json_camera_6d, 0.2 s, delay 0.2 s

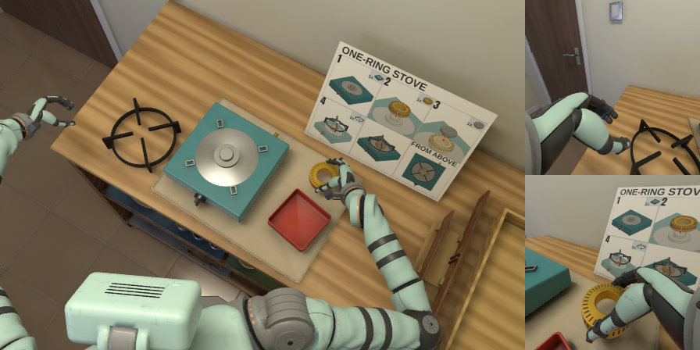R 167 2 1367, -59 4 81, 41 -85 34, 73, tips 12 -5 105, 18 79 105, 4 81 105. L -488 -154 1292, 68 11 72, 24 90 -36, 36, tips 13 -15 105, 18 -63 106, 3 -64 105. Base. Camera 1340, 0 -37 -93
{"right": {"position": [0.167, 0.002, 1.367], "rotation": [-0.699, -0.530, -0.479, 0.410, -0.847, 0.339], "gripper": 0.073, "thumb": [0.012, -0.005, 0.105], "index": [0.018, 0.079, 0.105], "middle": [0.004, 0.081, 0.105]}, "left": {"position": [-0.488, -0.154, 1.292], "rotation": [0.690, -0.421, -0.589, 0.241, 0.901, -0.360], "gripper": 0.036, "thumb": [0.013, -0.015, 0.105], "index": [0.018, -0.063, 0.106], "middle": [0.003, -0.064, 0.105]}, "base": [0.000, 0.000, 0.000]}

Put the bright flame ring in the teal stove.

{"right": {"position": [0.084, -0.030, 1.336], "rotation": [-0.738, -0.429, -0.520, 0.267, -0.894, 0.359], "gripper": 0.058, "thumb": [0.013, 0.026, 0.107], "index": [0.017, 0.057, 0.105], "middle": [0.004, 0.067, 0.104]}, "left": {"position": [-0.488, -0.154, 1.292], "rotation": [0.689, -0.421, -0.590, 0.241, 0.901, -0.361], "gripper": 0.036, "thumb": [0.013, -0.014, 0.105], "index": [0.018, -0.064, 0.106], "middle": [0.004, -0.063, 0.105]}, "base": [0.000, 0.000, 0.000]}
